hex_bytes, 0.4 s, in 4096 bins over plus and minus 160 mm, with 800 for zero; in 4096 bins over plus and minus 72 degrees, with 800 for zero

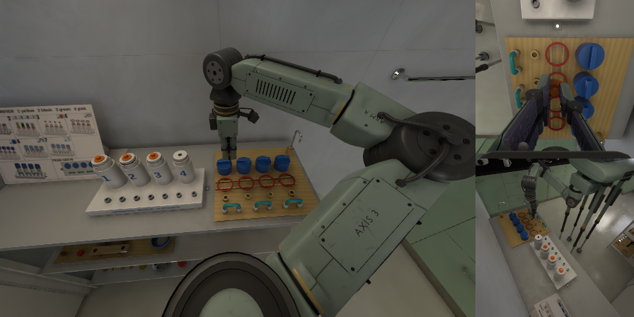R -28 349 377, 0 100 0, -8 0 100, 12. Base. Head -5 45. Camera 548, 0 71 71, 100 0 0

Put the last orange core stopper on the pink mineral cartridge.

C20905663800800800FFC800800800800800
